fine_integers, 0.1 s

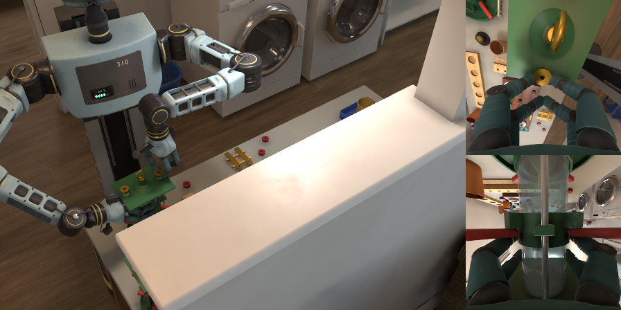R 414 -32 155, -17 95 -27, -98 -17 0, 67, tips 18 -41 130, 19 43 131, -19 39 131, -19 -37 131. L 394 46 239, 0 0 -100, -92 -38 0, 16, tips 19 14 129, 19 -18 130, -19 -4 126, -19 5 126. Base. Camera 1428 -197 1343, -64 29 -71, 42 91 -2
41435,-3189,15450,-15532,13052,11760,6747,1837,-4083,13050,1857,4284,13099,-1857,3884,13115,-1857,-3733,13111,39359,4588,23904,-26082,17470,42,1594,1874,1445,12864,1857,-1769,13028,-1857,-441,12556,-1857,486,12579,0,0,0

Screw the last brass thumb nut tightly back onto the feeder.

41367,-3032,15474,-15521,12964,11819,5271,1757,-864,12439,2457,-709,11399,-1257,-808,11316,-1257,772,11413,40027,4328,23958,-23214,21135,49,139,1861,-1446,11176,1857,2832,9429,-1857,2686,9999,-1857,-2638,9926,0,10,-1
